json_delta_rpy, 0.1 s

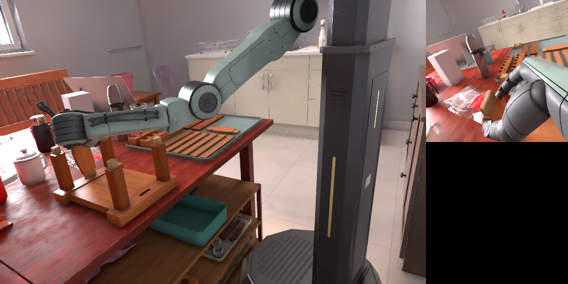R 510 569 171, 81 10 -57, 18 -98 8, 27, tips 19 24 148, 20 88 150, 8 54 76, -14 52 67. Base. Camera -407 902 469, 65 -66 -36, -73 -68 -9

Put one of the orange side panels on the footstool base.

{"arm": {"position": {"x": 0.2, "y": -1.5, "z": -0.7}, "rotation": {"roll": 1.3, "pitch": 0.2, "yaw": 0.0}, "grip": 0.11}}
